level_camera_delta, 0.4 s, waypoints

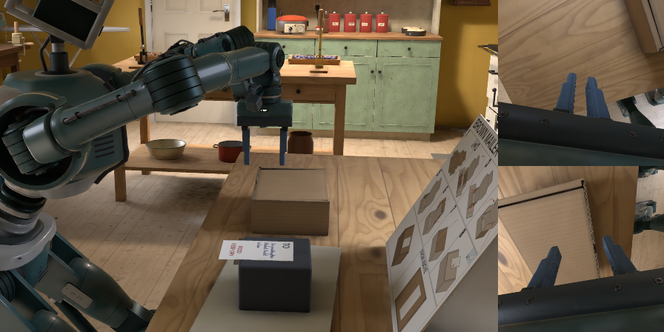R 35 364 1340, 1 100 0, -100 1 6, 62. L 44 346 1631, 34 94 -1, -64 22 -73, 16. Base. Camera 500, 0 27 96, 100 -1 0

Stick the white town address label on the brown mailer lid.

R500500500 L500500500 B497530475
